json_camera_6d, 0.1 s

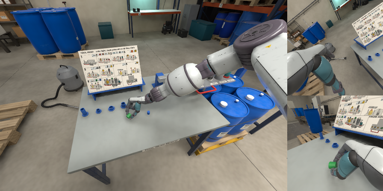R -95 129 746, -40 88 25, -73 -47 49, 11, tips 21 35 153, 24 77 154, 9 55 80. L -649 -31 341, 0 72 70, 25 68 -69, 119, tips 21 14 152, 30 -130 154, 6 -130 154. Base. Head -14 44. Camera 647, 0 -72 -69
{"right": {"position": [-0.095, 0.129, 0.746], "rotation": [-0.555, -0.012, -0.832, -0.729, -0.474, 0.494], "gripper": 0.011, "thumb": [0.021, 0.035, 0.153], "index": [0.024, 0.077, 0.154], "middle": [0.009, 0.055, 0.080]}, "left": {"position": [-0.649, -0.031, 0.341], "rotation": [0.968, -0.175, 0.178, 0.250, 0.676, -0.694], "gripper": 0.119, "thumb": [0.021, 0.014, 0.152], "index": [0.030, -0.130, 0.154], "middle": [0.006, -0.130, 0.154]}, "base": [0.000, 0.000, 0.000], "head": [-0.246, 0.766]}

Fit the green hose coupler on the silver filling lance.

{"right": {"position": [-0.095, 0.127, 0.744], "rotation": [-0.589, 0.063, -0.806, -0.729, -0.472, 0.496], "gripper": 0.000, "thumb": [0.023, 0.051, 0.149], "index": [0.026, 0.062, 0.150], "middle": [0.009, 0.055, 0.080]}, "left": {"position": [-0.648, -0.031, 0.341], "rotation": [0.968, -0.175, 0.178, 0.250, 0.676, -0.693], "gripper": 0.119, "thumb": [0.021, 0.013, 0.152], "index": [0.030, -0.130, 0.154], "middle": [0.006, -0.130, 0.154]}, "base": [0.000, 0.000, 0.001], "head": [-0.246, 0.766]}
